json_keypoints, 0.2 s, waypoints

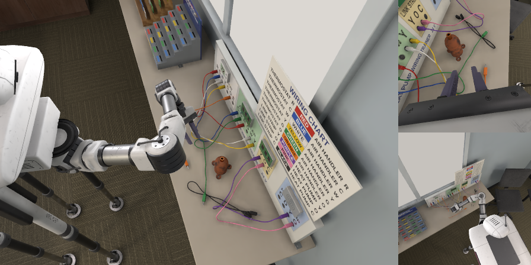R 655 101 889, 39 -59 -70, -83 -55 0, 32. Base. Camera 609 -462 1850, 6 52 -85, 99 -12 0
{"arm": {"points": [607.8, 172.8, 973.1, 676.7, 115.7, 889.0, 633.5, 87.1, 889.0]}, "base": [0.0, 0.0, 0.000]}

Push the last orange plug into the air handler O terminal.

{"arm": {"points": [595.7, 136.2, 943.4, 645.9, 63.0, 858.7, 596.5, 47.2, 858.9]}, "base": [-0.4, 0.4, 0.000]}
